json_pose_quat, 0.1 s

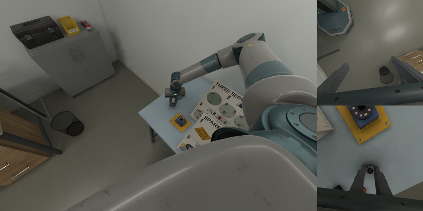R 523 -338 20, 0 0 -100, 37 93 0, 24. L 466 530 433, 0 0 -100, 0 100 0, 128. Base. Head -25 57. Camera 118 -29 781, 49 -23 -84, -43 -90 0
{"right": {"position": [0.523, -0.338, 0.020], "rotation": [0.000, 0.189, 0.982, -0.002], "gripper": 0.024}, "left": {"position": [0.466, 0.530, 0.433], "rotation": [0.001, 0.000, -1.000, 0.001], "gripper": 0.128}, "base": [0.000, 0.000, 0.000], "head": [-0.441, 1.000]}

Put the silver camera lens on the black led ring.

{"right": {"position": [0.522, -0.338, 0.020], "rotation": [0.002, 0.189, 0.982, -0.003], "gripper": 0.000}, "head": [-0.439, 1.000]}
